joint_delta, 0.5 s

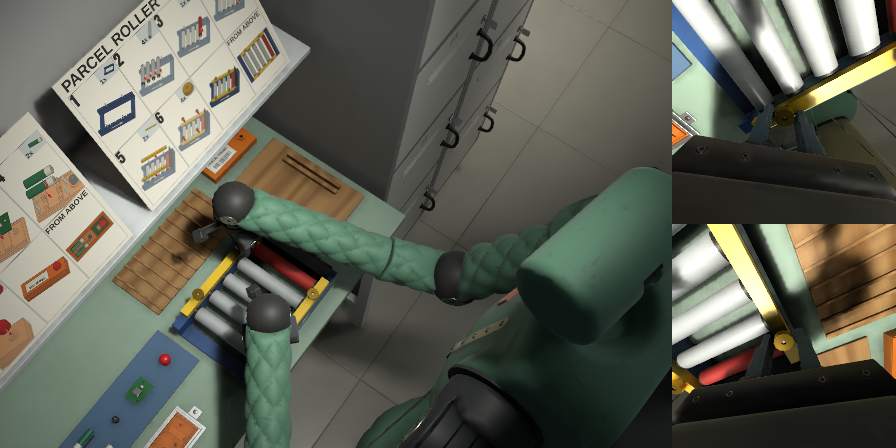R joints 19 -4 -28 91 5 -108 126, 707 50 81, 1 0 -100, 99 -12 1, 31. L joints 4 34 -36 124 30 -103 10, 489 176 80, 0 -1 -100, -60 -80 0, 31. Torso joints 934. Base. Camera 129 505 1742, 25 -35 -90, -75 -66 5

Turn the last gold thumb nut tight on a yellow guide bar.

R574605361498670530029500 L411353644499365426941500 B500500500
